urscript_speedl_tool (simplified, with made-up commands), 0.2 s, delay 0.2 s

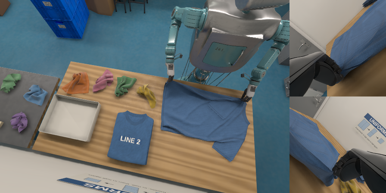R 185 1077 565, -1 97 -24, -4 -24 -97, 0, tips 14 47 122, 21 52 125, 4 52 123. L 769 1163 440, -3 99 -16, 19 16 97, 0, tips 17 -41 123, 21 -57 126, 5 -55 125. Base. Camera 1982, -1 93 37, 100 1 0

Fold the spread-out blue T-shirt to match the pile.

right: speedl(in_tool([0.000, -0.005, 0.003, 0.00, 0.00, 0.00]), a=5)
right: rq_move(254)
right: set_thumb([0.000, 0.000, 0.000])
right: set_index([0.000, 0.000, 0.000])
right: set_middle([0.000, 0.000, 0.000])
left: speedl(in_tool([0.000, 0.001, 0.002, 0.00, 0.00, 0.00]), a=5)
left: rq_move(255)
left: set_thumb([0.000, 0.000, 0.000])
left: set_index([0.000, 0.000, 0.000])
left: set_middle([0.000, 0.000, 0.000])
set_base([0.000, 0.000, 0.00])
